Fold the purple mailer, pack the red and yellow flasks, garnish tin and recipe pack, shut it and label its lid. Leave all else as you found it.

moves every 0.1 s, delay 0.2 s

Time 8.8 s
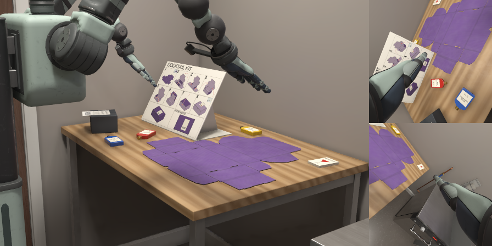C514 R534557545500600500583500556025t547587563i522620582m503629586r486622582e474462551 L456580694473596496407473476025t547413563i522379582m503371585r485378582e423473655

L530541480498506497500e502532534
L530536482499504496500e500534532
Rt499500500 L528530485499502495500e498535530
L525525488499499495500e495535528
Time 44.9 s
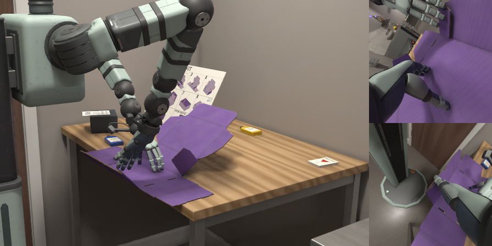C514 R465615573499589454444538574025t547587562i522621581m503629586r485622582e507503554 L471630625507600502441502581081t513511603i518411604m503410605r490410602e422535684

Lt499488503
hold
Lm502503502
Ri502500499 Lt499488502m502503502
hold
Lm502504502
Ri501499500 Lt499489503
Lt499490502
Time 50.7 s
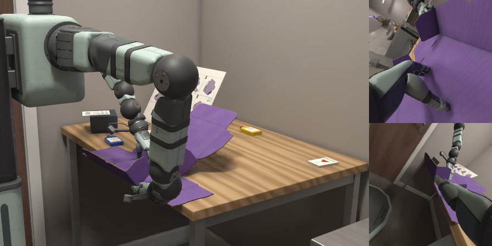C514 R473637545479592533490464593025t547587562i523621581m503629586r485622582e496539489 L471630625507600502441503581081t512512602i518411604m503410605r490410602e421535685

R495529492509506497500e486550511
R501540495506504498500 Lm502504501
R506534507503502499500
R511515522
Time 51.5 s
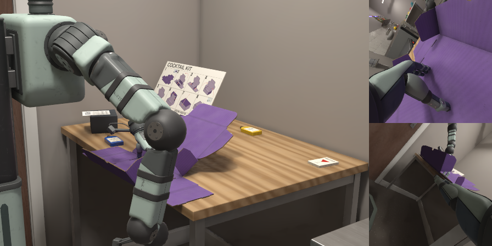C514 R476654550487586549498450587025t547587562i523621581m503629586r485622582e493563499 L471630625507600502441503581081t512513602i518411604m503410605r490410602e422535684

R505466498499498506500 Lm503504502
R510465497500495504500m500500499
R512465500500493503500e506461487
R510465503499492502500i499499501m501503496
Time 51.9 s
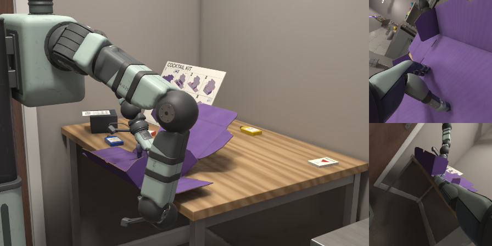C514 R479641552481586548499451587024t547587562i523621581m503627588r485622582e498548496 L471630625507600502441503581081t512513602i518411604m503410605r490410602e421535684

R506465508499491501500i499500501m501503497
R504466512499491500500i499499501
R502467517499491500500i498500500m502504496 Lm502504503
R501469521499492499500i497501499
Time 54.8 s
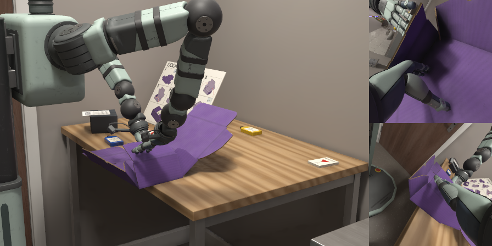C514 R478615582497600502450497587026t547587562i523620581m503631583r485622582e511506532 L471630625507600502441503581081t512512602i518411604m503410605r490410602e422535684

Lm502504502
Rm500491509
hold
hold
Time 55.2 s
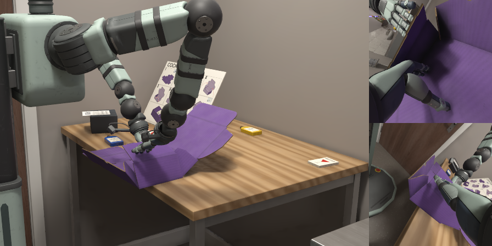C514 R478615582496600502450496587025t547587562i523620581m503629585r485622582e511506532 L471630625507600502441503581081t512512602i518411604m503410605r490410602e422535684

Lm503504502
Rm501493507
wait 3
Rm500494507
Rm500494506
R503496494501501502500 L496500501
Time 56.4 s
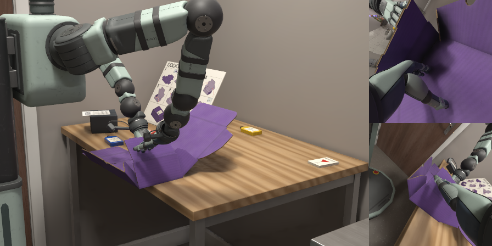C514 R480611579490599509453487588022t547587562i523620581m504623592r485622582e509505519 L470624626506600502442502581081t511507603i518411604m506413607r490410602e419527686

R510475467512511511500m500504497 L472467524t501503500e460477516
R507476478508507506500m500505495 L469477532m499498499e453483515
R498480502501499499500m500505495e492484496 L467482538e447487513
R492489525495494494500m500503496 L466485540500500501500e444491509
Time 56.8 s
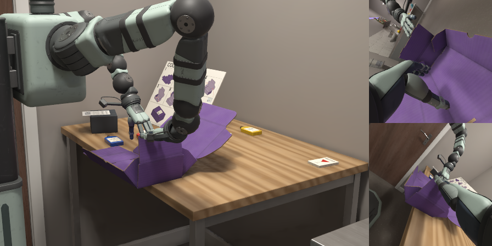C514 R483601566478593529471465589023t547587562i523620581m504625590r485622582e500503498 L460607633506600502442502581081t512510603i518411604m504411605r490410602e402515694

R491501540493493492500 L466486540
R490509546493493491500 L473490529
R490510548494493492500 L487496513
R490509547495493492500
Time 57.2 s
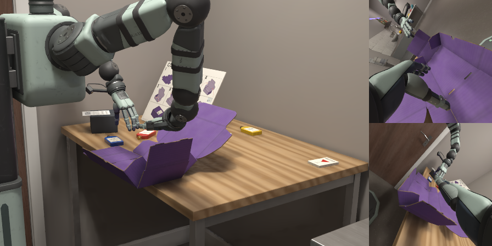C514 R481598578484596521461474588025t547587562i523620581m504628586r485622582e506500514 L446600650506600502442502581081t512511603i518411604m504410605r490410602e378513696

R491508547496493492500
R490506548495493492500
R489505548494492491500 L499499499
R488510545496493492500
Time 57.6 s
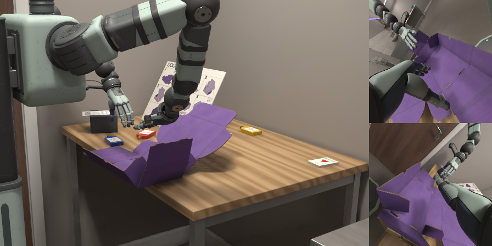C514 R477602600493599512449487585025t547587562i523620581m504628586r485622582e508499542 L445599652505600502442501581081t512511603i518411604m504410605r490410602e377513696

R490521538497496495500
R494521524499498497500
R498511509
hold
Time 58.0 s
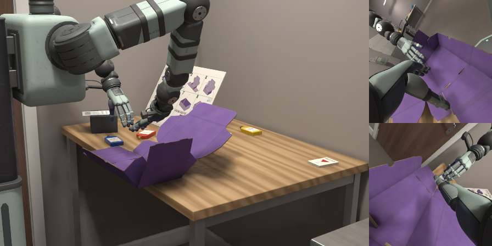C514 R472609618502600504441498581025t547587562i523620581m504629586r485622582e504503563 L444599652505600502442502581081t512511603i518411604m504410605r490410602e377512696

R500499497500500500500
R500499498
hold
hold
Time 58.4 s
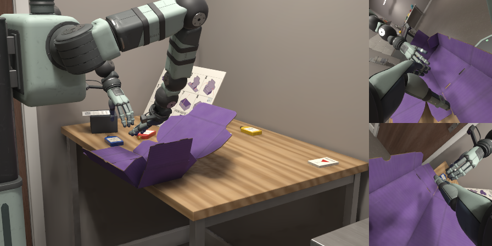C514 R472610619503600504441498580025t547587562i523620581m504629586r485622582e504504564 L444599652505600502442501581081t512511603i518411604m504410605r490410602e377512696

hold
L501500498
R500499498
hold
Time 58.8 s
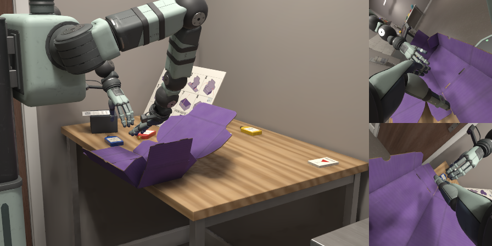C514 R473610620503600504441498580025t547587562i523620581m504629586r485622582e504504564 L444599652505600502442501581081t512511603i518411604m504410605r490410602e377512696

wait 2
Lt505498501i500498499
Lt528480501i501490495m500494499r500498500
Lt548455491i503476486m500479495r499489496
Lt544433474i504471480m500471489r497480490
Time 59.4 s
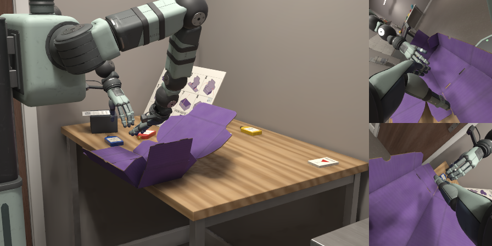C514 R473610619503600504441498580025t547587562i523620581m504629586r485622582e504503564 L445599652505600502442501581081t516509604i518411604m504410605r490410602e378512696

Lt513426461i504477481m500472484r497478486
Lt488444468i502489489m500485490r497485489
Lm500492493r498492493
Lt490490494i501498497m500495495r499493494
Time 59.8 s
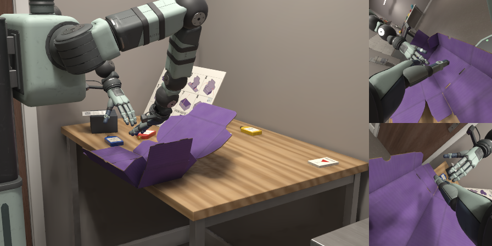C514 R473610619503600504441498580025t547587562i523620581m504629586r485622582e504503564 L445599652505600502442501581041t565433574i522382585m503378592r487388590e378512696

Lt492496499i500499499
Rt502499501i499499501 Lt495497499r500497497
Rt515484510i498492509m500495505r501498502 Lr500499498
Rt517460525i497482516m500483513r502492508 Li500499499
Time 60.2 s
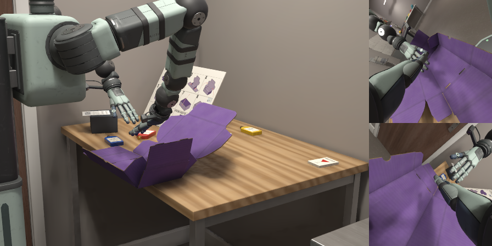C514 R473610619503600504441498580025t547587562i523620581m504629586r485622582e504503564 L445599652505600502442501581025t549414563i522381584m503371586r485379583e378512696

Rt499437536i496476518m499474516r503480515 Li500499499
Rt464425532i497477514m499470513r503475515 Lt501500500
Rt452439517m500478507r502483510 Li500499499
Rt460464504r502487505
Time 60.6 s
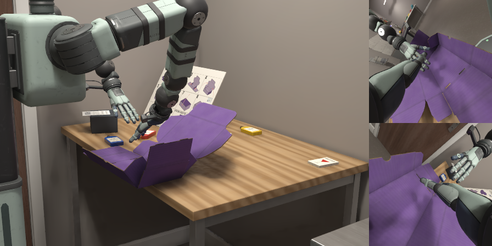C514 R473610619503600504441498580052t560539594i519600599m503607601r487608594e504503564 L445599652505600502442501581025t547413562i522380582m503371586r485378581e378512696

Rt483483498
Rt494493498 Lt499500500i500500499
R498511500t498497499m500499500 L500506509500503498500
R496532503500501500500 L501517528501507494500
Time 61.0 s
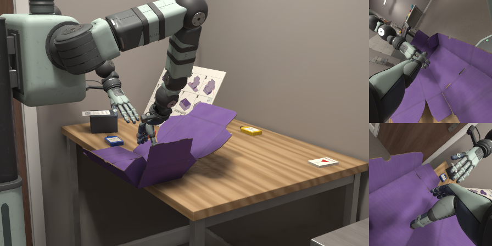C514 R473610619503600504441498580081t515491604i518589604m504590605r490591602e504503564 L445599652505600502442501581025t548413562i522379581m503371586r485378581e378512696

R495543505 L500522543502510491500i500500499r500500501
R496539504500501500500t499500500 L497519550501512490500i500500499
R497530501 L496515551501512490500i500500499
R498523499 L499514549502511490500i500500499
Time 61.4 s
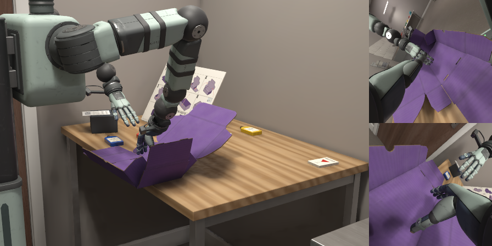C514 R471624621503600504441498581081t513489603i518589604m504590605r490590602e504518569 L446607666515599502452506588024t547413562i522382585m503371586r485378581e375516697

R499516498 L503517547502510491500i501497496
R501511496 L507523545501509491500
R501511496498500499500 L511528544500509491500
Rt501502501m500501502 L514532542501509492500
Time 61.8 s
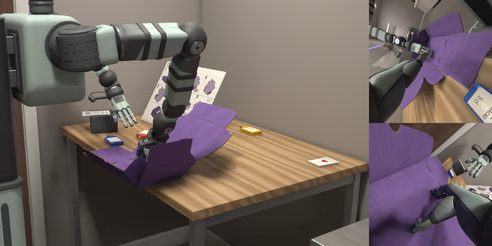C514 R470630622502600506442496581081t512488603i518589604m503589604r490590602e504523570 L447614687530595499469511594023t547413562i522383586m503371586r485378582e382522697

R502510496m500502502 L517534534501507494500i500497496
Rt501503501 L519535522501503496500
Rt501504501m500503502 L519532510
L517521496
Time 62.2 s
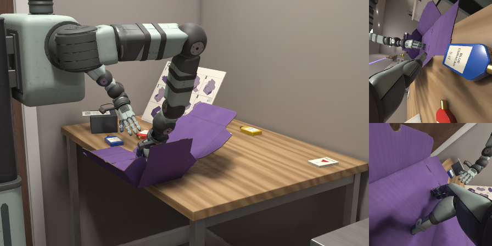C514 R470630622502600507442496581081t512488603i518589604m504588604r490590602e504523570 L454628704540592494482514597024t547413562i522382585m503371586r485378582e397542694

R501511496m499503502 L515511486
Rt501505502 L515506482
Rm499503502 L511501481
Rt501505502 L497490482502500500500
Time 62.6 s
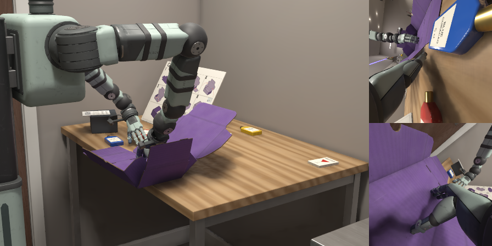C514 R471630622502600507442496581081t513488602i518589604m504589605r490590602e504523570 L461637701540591495482514597024t547413562i522382584m503371586r485378582e402549690

L485480483503501500500
Rm499503501 L485473482504502501500
Rm499504501 L490471479505502502500
L498473474506502503500
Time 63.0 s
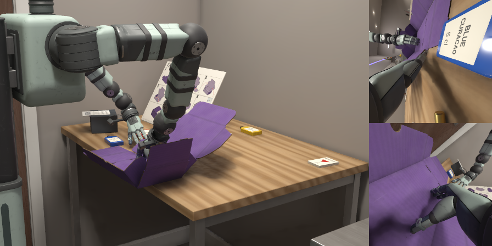C514 R471630622502600507442495581081t513489603i518589604m504589606r490590602e505523570 L459631693540591498483510598024t547413562i522381584m503371586r485378582e397534695

Rt501505502m499504501 L504478470506502504500
L510484468506502505500
Rm498504500 L516491468506501506500m500498497
L523500470504500504500
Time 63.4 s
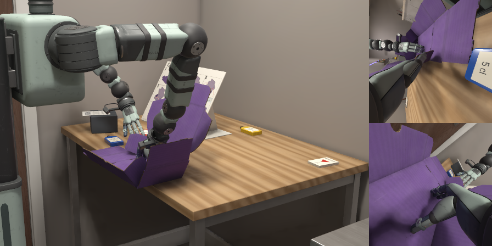C514 R471630622502600508442495581081t513489603i518589604m504589606r490590602e505523570 L458620680535593507485498599022t547413562i522382584m504374589r485378582e397520695

Rm499505500 L528507471502501502500r498499498
Rm501510500 L525510478502501501500m498496496
Rt499508502m501513500 L521510485m497498498r497493492
Rt497509502m501515500 L518510489m493499499
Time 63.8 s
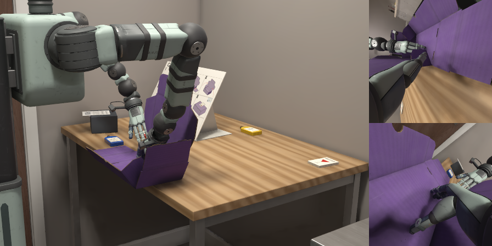C514 R471630622502600508443495582081t515487602i518589604m500582605r489589602e505523569 L465623673531594512486492599024t547413562i522381584m507372586r487387591e407521692

Rt497509502m502516500r500503499 L516509491501499499500m489499500r499494493
Rt497509503m503516500r500502500 L511504493r500493492
Rt497509503m503516499 Lm493501502r501494493
Rm504514498
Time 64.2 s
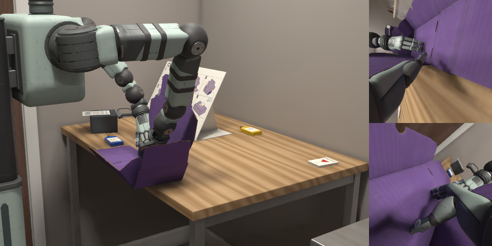C514 R472630622503600508443495582081t514488602i518589604m500586605r489590602e505523569 L470628671532594511486493599026t547413562i522381584m508367580r483380583e411525691

Rt498510503m505508499 Lm492503504r502497496
Rm505501500 Li500500499m492503504
Rt500513504m504496501 Lm491504505r503498497
Rt500513504m503493502
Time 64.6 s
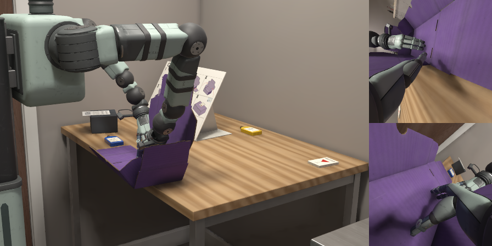C514 R471631622503600506443497582081t512486602i517590604m503602604r489591602e504523570 L470627670532594511487492599026t547413562i522381584m508367580r483376579e412525691

Rt500514504m502491502 Li500500499m490505505
Rm501490503 Li501497496m489505506
Rt501515504i501499500m500488502 Lm489506507r503498498
Rm500486503
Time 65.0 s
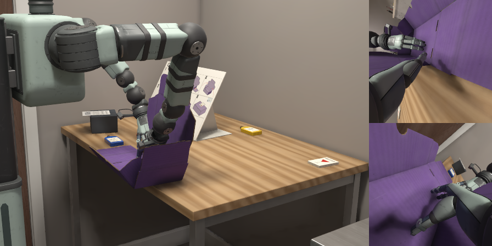C514 R471631622503600506442497582081t512487602i517590604m505601603r489591602e504523570 L470627670531594512487492599024t547413562i522384587m508368581r484376578e412525691

Rm499484503 Lm488508508r503500500
Rt501517505m499483503 Li500497496r503501501
Ri502499501m499482503 Lm487508508r503502502
Rt502518505m499481503 Lm486507507r503502502
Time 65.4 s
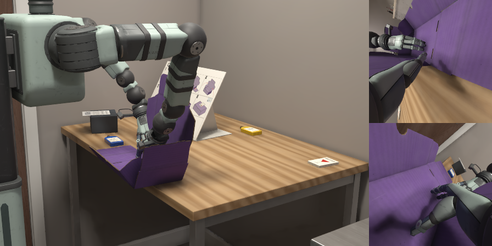C514 R471631622503600506442497581081t512486602i517589604m505598603r489591602e504523570 L470627670531594511487492599024t547413562i522382585m508369583r485376579e412525690

Rt502519505i502499500m499481503
Rm499480503 L503500502m485508507r503501501
Rt502519504m499480503 L499498509m485508508r503500500
Ri501498500m499479503 L495495516m484508508
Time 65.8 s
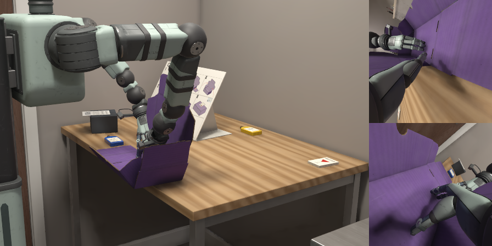C514 R471631622502600506442496581081t512487602i518588604m504594603r489591602e504523570 L470627670531594511488492599024t547413562i522382585m508370583r485379582e412524690

Rt502518504i501497501 L493494521m484509508
Ri500496501m500480503 L492495522m485510509r503498499
Ri500494502m500480503 L491494522m488511510
Rt503518504i499494502m500480503 L490493521m492510509r504497497
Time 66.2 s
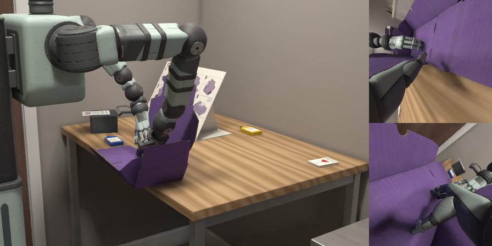C514 R470630622503600506442496581081t512488603i519586604m503591604r489591602e504523570 L467625676531594513487491599024t547413562i522382584m498370584r484381585e408522692

Ri499494502 L487489523m502502502r501499498
L484484527m507498499r501499499
Ri499495501 L482483528m508497498r500499498
L485485524m507494495r500498497
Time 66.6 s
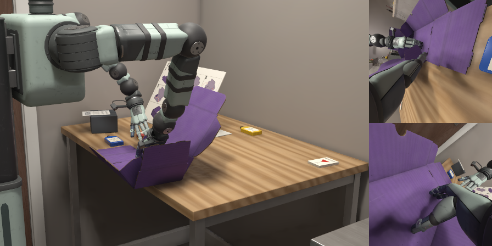C514 R470630623502600507441496581081t512489603i518583606m503589605r489591602e504523570 L461620687532594513485491599021t547413562i522382584m497377591r486380584e402518694

Rt503517504 L492492513
Rm501483502 Lr500499499
Rm501484502 Lm500499498
Lm500499498
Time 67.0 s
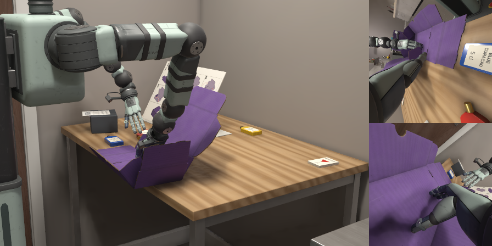C514 R470630623502600507441495581081t512490603i518582606m503588605r489591602e504523570 L457616694532594513485492599024t547413562i522382584m504371586r486378581e398516695

Rt503516503i499497500 Lm500500499
Rt503515503 L500500499
Rm500484502 L486501496500498502500
Ri499497501 L466504492499495505500e477496504
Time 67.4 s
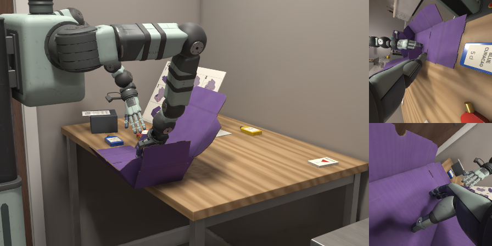C514 R470630623502600507442496581081t512491604i517582606m503589605r489591602e504523570 L457616694532594513485492599024t547413562i522381584m504371585r486378582e398516695

Rt503514503i499496501 L453508490497492508500
Rm500484502 L449511489496489510500
L450512488496488511500
Rt504513503 L450511488496488511500i500500499
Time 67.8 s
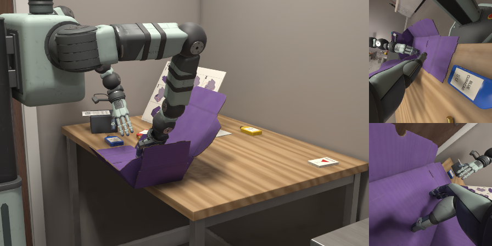C514 R470630623502600507441496581081t512491604i517582606m503589606r489591602e504523570 L438619690520597512475493596024t547413562i522381584m504371585r486378582e386514696

Ri500496501 L449508486497488512500
Rm501485502 L450506483497487512500e466501498
Rt504512503 L454506477497487512500i500500499e468502497
L458506472497486513500i500496496e474502496
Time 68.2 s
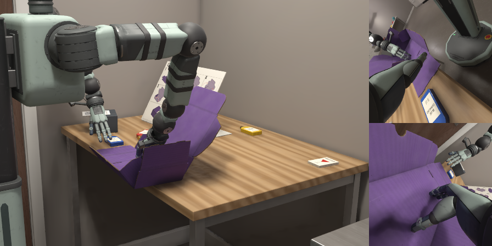C514 R470630623502600507441496581081t513491604i517581606m503589606r489591602e504523570 L415624684501600509458492590023t547413562i522383586m504371585r486378582e372514696

Ri500497500m500486501 L465508464498486513500e478506496
L473511457498486512500e486510498
Ri500498500 L486511456498487511500e498513501
Rt504511503 L500508459498488509500i500500499
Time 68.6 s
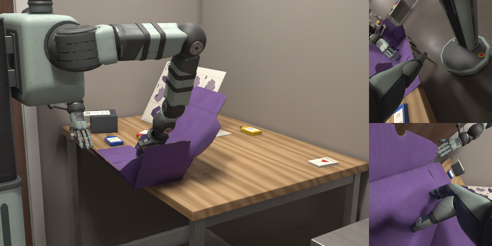C514 R470630623502600507442496581081t513491604i517581606m503588606r489591602e504523570 L399628669481598504442486580024t547413562i522381583m504371585r486378582e363517695

Ri500497501m500488502 L513499476497491507500
L523488498495495504500
Rt503510503i500496501 L529482509493497503500i500500499
Rm500488501 L530481510491497504500i500500499
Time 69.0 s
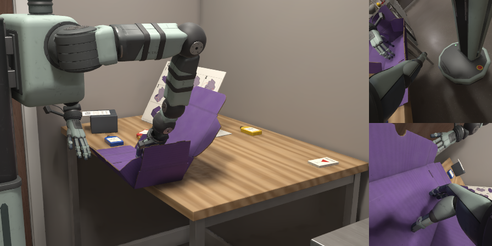C514 R470630623502600507442495581081t513491604i517582606m504588606r489591602e504523570 L402627658470595496433482572023t547413562i522382585m504371585r486378582e369519696

Rt503509502m500489501 L531481505493500505500i501497496
L532481500498505505500r499499499
Rt503509502i500497500 L532482494503509505500
Rt503509502m500491501 L530485487507511505500m500501501r499499498
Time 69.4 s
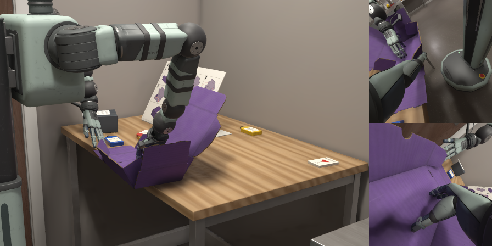C514 R470630623502600507442496581081t513491604i517581606m503587605r489591602e504523570 L415619661463592488435483574023t547413562i522383585m504371585r486379583e382513696

Rt503508502 L525487478509508505500m500500501e541487491
Ri500496501m500492502 L519488472511504504500r500501500e536489489
Ri500495501 L511491467509502504500m501498498r500500501e534492488
Rm500493502 L505496465505501505500m501498498e533498488
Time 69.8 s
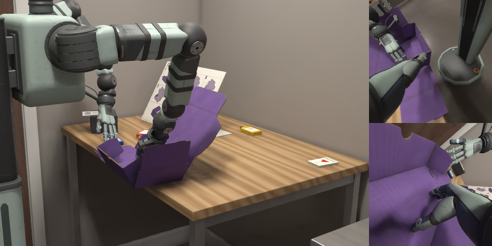C514 R470630623502600507441496581081t513490603i517581606m504587605r489591602e504523570 L425613653455589506446468578022t547413562i522382585m503374589r485379582e400507692

L500500470503501505500i501496495m500499498e526503491
Rm500494502 L496502479502501503500r500500499e518504493
Rt503507502 L494504484502501502500i501496495r500499498
Ri500495501m500495502 L493504485502500502500i501497495
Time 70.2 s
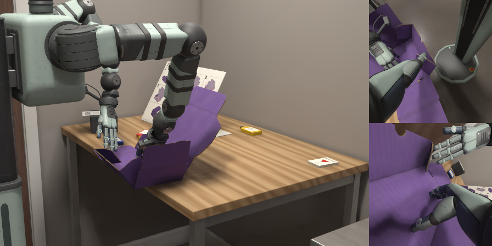C514 R470630623502600507442496581081t513491604i517581606m504587605r489591602e504523571 L425612641450586512450459576024t547413562i522382584m504372586r485378582e412507688

L495503489i501497495r500499499
Ri500495501 Li501497495r500498498
Ri500495501m500496501 L500500499i501497495r500499498
Li501498495r500498498
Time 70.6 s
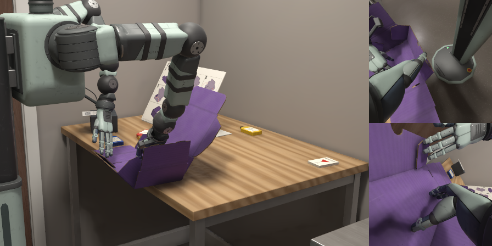C514 R470630623502600507442496581081t513491604i517581606m504588606r489591602e504523570 L423613637448584514450457575024t547413562i522380583m504371585r485379583e416508686

Rt503506501m499497501 Li501498495r500500499
Li501500497
Li501500498r500501501
Rm499498501
